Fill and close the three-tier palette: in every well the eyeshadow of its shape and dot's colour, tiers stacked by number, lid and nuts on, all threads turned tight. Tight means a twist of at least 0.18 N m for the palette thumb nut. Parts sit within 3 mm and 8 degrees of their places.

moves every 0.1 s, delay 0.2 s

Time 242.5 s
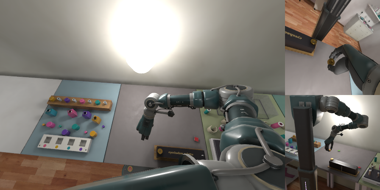C559 R512673290499600501472501404020t515530624i523565625m506565625r490542556l478541551e587591297

R557499498500474499500
R557500498500474499500
R557501498500474499500
R556500499500475500500
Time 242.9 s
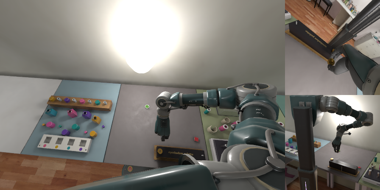C559 R535672290499600501508501400020t515530624i523565625m506565625r490542556l478541551e597584293

R556500498500475500500
R556501498500475499500
R556503498500476499500e519482482
R553505498500477499500
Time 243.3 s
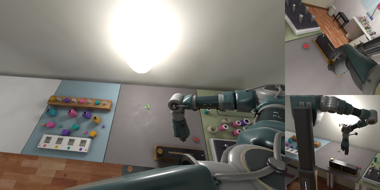C559 R558672289499600501542501409020t515530624i523565625m506565625r490542556l478541551e606577285

R540509498500481499500
R525513498500486499500
R511512499500492500500
R503507500
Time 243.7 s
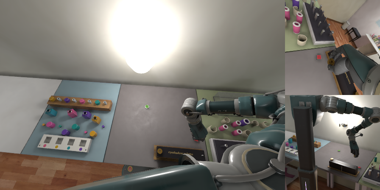C559 R576674289499600501565501424020t515530624i523565625m506565625r490542556l478541551e610573281

R499503499
R499501498500500499500
hold
hold
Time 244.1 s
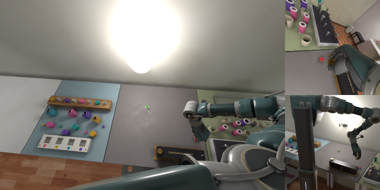C559 R579678289499600500571501429020t515530624i523565625m506565625r490542556l478541551e610574280

B499500500
B492500500
B478500500
B463500500
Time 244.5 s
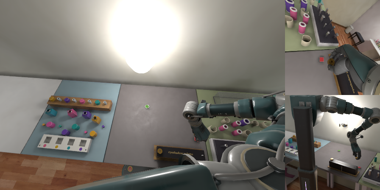C559 R579678289500600500571500429020t515530624i523565625m506565625r490542556l478541551e610574280

B452500499
B449500499
B453500499
B465500500
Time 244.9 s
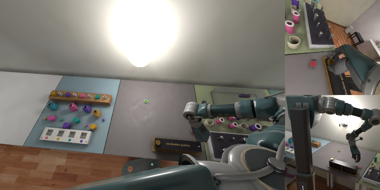C559 R580678288500600500571500429020t515530624i523565625m506565625r490542556l478541551e610574282

B481500501
R498500504500500500500
hold
R499500502
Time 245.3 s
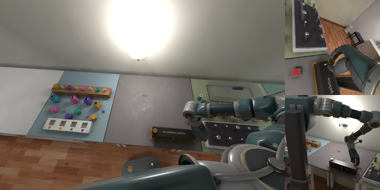C559 R579678291500600501571501429020t515530624i523565625m506565625r490542556l478541551e609574283

hold
hold
hold
Rt500512496r500501500
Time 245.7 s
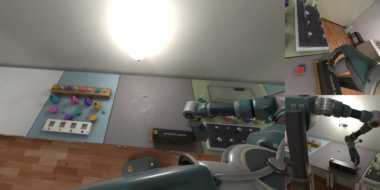C559 R579678289500600501571501429020t515530624i523565625m506565625r490542556l478541551e610574280

hold
hold
hold
R499501499
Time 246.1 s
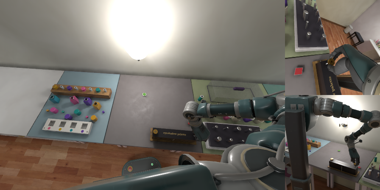C559 R579678289500600501571501429020t515530624i523565625m506565625r490543556l478541551e610574280

R499502499
R500503499
R500503500
R500504499
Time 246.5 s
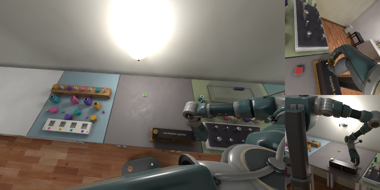C559 R579679290500600501571501429020t515530624i523565625m506565625r490543556l478541551e610574281

R499504499
R499504499
R499503499
R499503499
